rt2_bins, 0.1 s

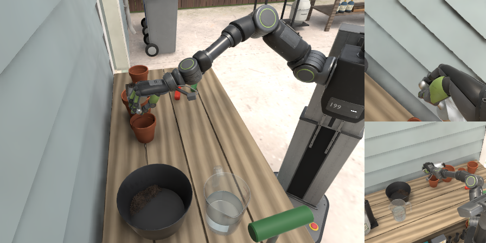R 566 -565 1084, 42 -31 -86, 65 -56 52, 12, tips 15 34 113, 25 63 113, 7 62 114, -11 60 110, -28 61 99. Camera 986 -88 1558, -62 -44 -65, -57 82 -2

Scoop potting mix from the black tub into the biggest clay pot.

0 128 128 128 128 128 128 254 128 128 128 128 128 128 128 128 128 128 128 128 128 128 128
